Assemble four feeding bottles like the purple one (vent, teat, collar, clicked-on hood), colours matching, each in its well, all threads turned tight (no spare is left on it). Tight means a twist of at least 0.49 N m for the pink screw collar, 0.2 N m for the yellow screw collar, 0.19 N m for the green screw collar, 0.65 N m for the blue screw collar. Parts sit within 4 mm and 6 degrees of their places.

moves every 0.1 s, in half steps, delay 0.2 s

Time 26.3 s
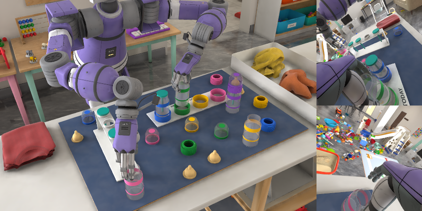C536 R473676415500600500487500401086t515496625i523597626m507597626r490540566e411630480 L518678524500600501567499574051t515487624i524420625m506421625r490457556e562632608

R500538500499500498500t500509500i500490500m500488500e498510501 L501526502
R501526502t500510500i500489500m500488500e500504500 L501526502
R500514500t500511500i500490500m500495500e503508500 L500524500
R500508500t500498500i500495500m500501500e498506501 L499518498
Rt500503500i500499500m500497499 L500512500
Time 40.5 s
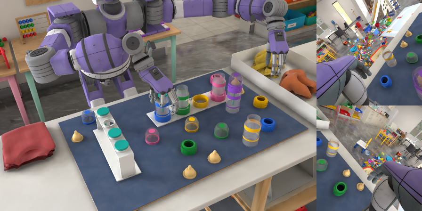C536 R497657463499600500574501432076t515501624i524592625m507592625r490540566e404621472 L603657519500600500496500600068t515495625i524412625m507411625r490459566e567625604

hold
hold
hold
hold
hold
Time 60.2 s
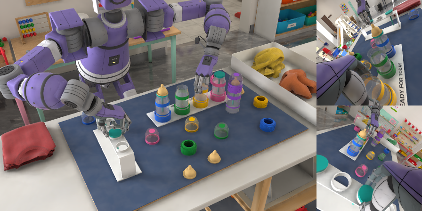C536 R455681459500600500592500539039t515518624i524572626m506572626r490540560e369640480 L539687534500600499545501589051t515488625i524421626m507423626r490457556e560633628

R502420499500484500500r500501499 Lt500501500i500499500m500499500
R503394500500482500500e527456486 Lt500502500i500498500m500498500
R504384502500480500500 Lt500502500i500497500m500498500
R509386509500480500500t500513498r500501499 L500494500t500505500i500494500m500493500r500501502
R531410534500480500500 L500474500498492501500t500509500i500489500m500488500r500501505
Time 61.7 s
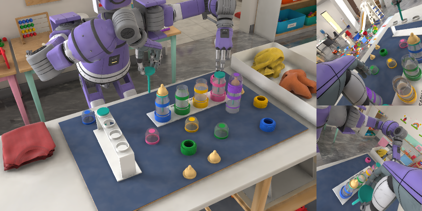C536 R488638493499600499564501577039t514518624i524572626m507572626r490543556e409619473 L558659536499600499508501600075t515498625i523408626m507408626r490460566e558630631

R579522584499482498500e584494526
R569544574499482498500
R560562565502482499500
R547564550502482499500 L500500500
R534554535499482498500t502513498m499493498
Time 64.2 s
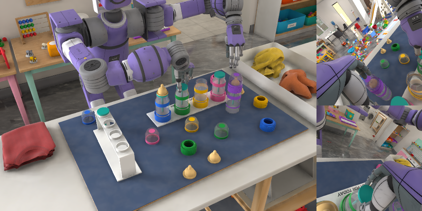C536 R517678525500600500537500593041t515516625i524572626m506572626r490543556e441639481 L567657537499600500495500600070t515496625i523410626m507412626r490460566e558630631

R500494500502502499500t500498500i500503500m500502500 L475512447t500495500i500501500m500503499r500500499
R498470497502512499500t500495500i500507500m500507500r500499502 L462520422t500499500m500501500r500500501
R492444489500524500500t500491500i500511500m500512500r500499505e478462486 L454526403t500498500i500501500m500501500r500500501
R475428464500532500500t500493500i500510500r500498506e454452476 L451532395t500501500i500502500m500499500
R452428436500538500500t500497500r500499506e427456469 L452538397500500497500
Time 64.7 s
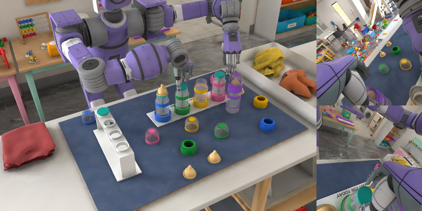C536 R517674524501600501543499590051t515512625i524579626m506578626r490542557e440637481 L561660523499600500495500600063t515492625i523412626m506415625r490460566e562631622

R435450414500540500500r500499505e400472465 L449540396
R429476406503538500500e392488471 L451538400e505508396
R427488403503538500500r500500502e390496479 L453540401e499508401
R425494401500538500500e392500488 L454540400
R425496401498538501500e400500497 L454538400
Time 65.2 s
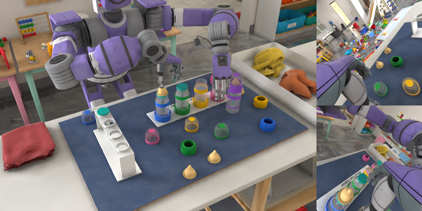C536 R502660504501600501572499569064t515507625i524587626m506586626r490540565e418628473 L547671495500600501495499600064t515492625i523413626m506414625r490460566e567633593

R423494398500540503500e400498504 L453540399
R424494399501540502500e409498510 L453540399
R426494398500540500500 L452542397
R426494398498540501500 L452538397
R424496399500540503500 L453540399
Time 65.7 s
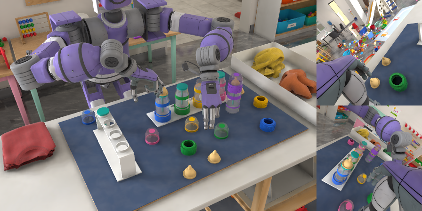C536 R481659476501600501593499538064t515507625i524587626m506586626r490540566e390628473 L534681468500600501495499600064t515492625i523413626m506414625r490460566e561637565

R424494399500540500500e441496520 L455540397
R427494403500538500500 L455540402
R436494416498538501500 L461534417
R453498437498536501500 L473524438
R476498466498524501500 L487514465
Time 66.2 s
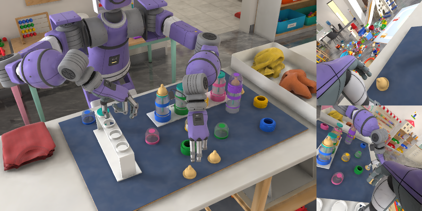C536 R460657449501600501600499501064t515507625i524587626m506586626r490540566e373628478 L520692441500600501495499600064t515492625i523413626m506414625r490460566e543643539

hold
hold
hold
R500500500 L502524499t500498500i500502500m500503500
L502548499t500493500i500507500m500508500e494516499
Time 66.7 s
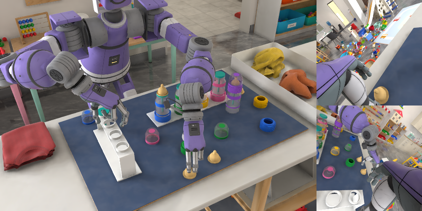C536 R456657443500600500599500487064t515507625i524587626m506586626r490540566e370628479 L518695435501600500495500600064t515492625i523413626m506414625r490460566e534644532

L500552500t500489500i500511500m500512500
L500542500498500501500t500489500i500511500m500512500
L500530500t500490500i500512500m500512500
L503520500t500490500i500513500m500512500
L500508500t500490500i500512500m500507500
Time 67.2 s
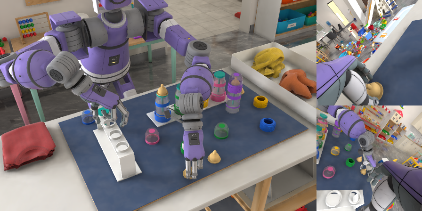C536 R455657443500600500599500487064t515507625i524587626m506586626r490540566e370628479 L518705435500600500495500600040t515481625i523425626m506427625r490460566e533648532

Lt500499500i500504500m500500499
Lt500495498i500503498m500502498r500500499
Lt501490497i499505498m500505498r500500497
L501502502t501488497
R504502499 L501498502t501491498r500500497
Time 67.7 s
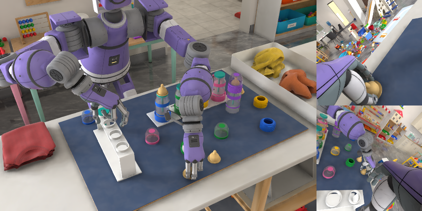C536 R455657443500600500599500487064t515507625i524587626m506586626r490540566e370628479 L518707434500600499495501600029t515477625i524433626m507433625r490460566e532650532

R527512503500506500500 L502478503500502500500r500500497
R555524505500510500500 L505454511500504500500
R583536510500514500500e549502480 L515436538500506500500r500500497
R601544512500518500500e569502476 L527432569501506502500
R611546512500518500500e582506477 L536440592501506502500t502490498i499506498r500499497
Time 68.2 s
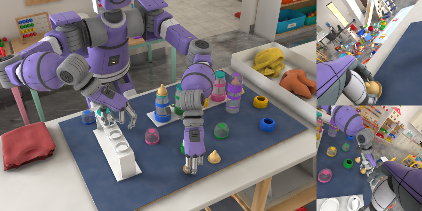C536 R464661444500600500598500482064t515507625i524587626m506586626r490540566e374629478 L519700437500600499497501600028t515477624i524433626m507434625r490459561e535648533

R611546512499518498500e587504481 L538452603500506500500t502488497m499505498r500499497
R608548512499518498500 L536466607503506500500t502487497i499507498
R608548512499518498500 L537470608503508500500r500499498
R610548511499518498500 L540470609501508502500e553480602
R611548512499518498500 L540472609501506502500
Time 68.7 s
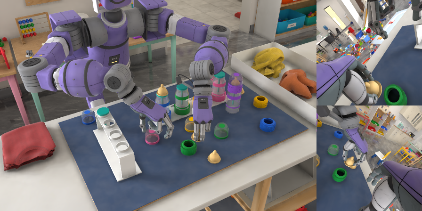C536 R493673447500600501594500466064t515507625i524587626m506586626r490540566e395630472 L528687462501600499503501600027t516476624i524433625m506434625r490458557e555642554

R610548513498518501500e611514515 L540470609501506502500
R608546512497518500500e615512524 L539470607501508502500
R610546511499518498500e616520536 L538470610503508500500
R607548510499518498500e618524549 L538470610503506500500
R592540509499518498500 L541472610501506502500t500488497r500499500
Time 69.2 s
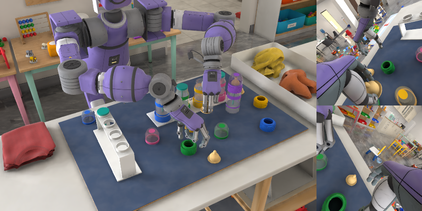C536 R523686450500600500587500451064t515507625i524587626m506586626r490540566e425634475 L539679492500600499510501600027t516476624i524433625m506434625r490458556e566637584

R571532507497516500500 L541470610501506502500
R537518504497510500500 L538472610501508502500
L540472609501508502500
R499500496500502500500 L540480609503506500500
L539488607502506499500
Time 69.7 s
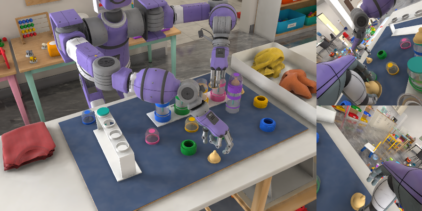C536 R542695452500600500580500440064t515507625i524587626m506586626r490540566e450640487 L550671522500600499516501599027t515476624i524433625m506434625r490457556e564633616

L534498593500506500500
L526502568501506502500e466500553
L515502538
hold
hold
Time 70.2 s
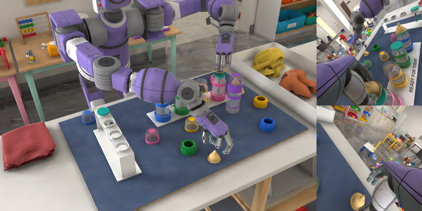C536 R541695452500600500580500440064t515507625i524587626m506586626r490540566e450640487 L559669545500600499521501598027t515476624i524433625m506434625r490457556e553630640

hold
R500524500t500504500i500496500m501494500 L503516498
R500546500t500510500i500491500m501489500 L502528496
R501552502t500511500i500489500m500488500 L502528496
R500542500499500498500t500510500i500489500m500487500 L500520500
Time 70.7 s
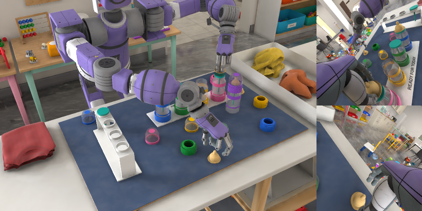C536 R541698451500600500580500440059t515509625i524584626m506583626r490540566e450641487 L559672546500600500521500598027t515476624i524433625m506434625r490457556e552630641

R500532500t500510500i500487500m500487500
R500518500t500510499i500486499m500488499
R500510500t500511499i500493499m500493499 L500504500
Rt500501500i500499500m500497499
Rt501506498i499498499m500496498r500500499
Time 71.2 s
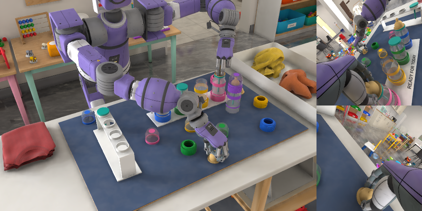C536 R542706451501600500580499440028t515523625i524566626m506566626r490540566e451646489 L559675546500600500521500598027t515476624i524433625m506434625r490457556e552630641

Rt501511497i499495498m500493497r500500497
Rt501514496i499493498m499492497
Rt501514497i499494499r500500497
Rr500500497
hold
Rr500500497
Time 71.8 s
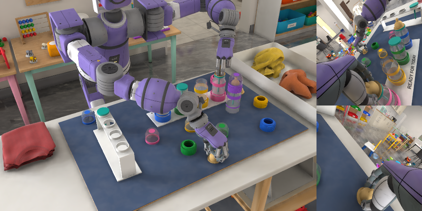C536 R542707451501600500580499440027t515523624i524565625m506565625r490540563e451647489 L559675545500600500521500598027t515476624i524433625m506434625r490457556e552630641

hold
R500500500501498502500r500501497 Lt500491498i499505498m501503499
R498480504501492502500 Lt500497500i500502500m500501500
R496456512500486500500 L502502499t500501500i500499500m500499500
R486438536500480500500r500501498e456462465 Lt500501500i500498500
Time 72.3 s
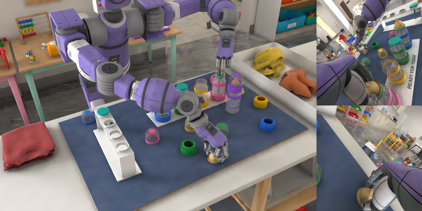C536 R542706452500600500581500441027t515523624i524565625m506565625r490541558e451647489 L559675545500600500521500598028t515477624i524433625m506434625r490457556e552630641

R477430568500474500500e440454457 Lt500501500i500498500m500498500
R467438589500472500500e442460460 L500498500t500502500i500497500m500497500
R466446597501472502500e448466471 L500492500t500506500i500493500m500491500r500501501
R465448603503474500500e458470478 L500470500t500511500i500488500m500486500r500501505
R465450600503474500500e467472484 L502444496t500515500i500484500m500483500r500503507
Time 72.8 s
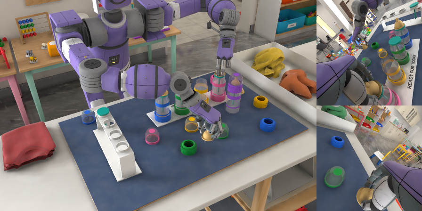C536 R536690467501600499592499460027t515523624i524565625m506565625r490542556e440638481 L560674545500600500521500598034t515479624i524430625m506431625r490457556e552630640

R465448603501472502500e476470490 L517424478t500517500i500483500m500483501r500502507
R467448602501472502500e481470494 L533418457t500514500i500486500m500486501r500501505
R467450599503474500500e485470496 L554448430t500507500
R464454601503472500500 L567486411i500496500
R463462604501472502500 L573518405r500500501
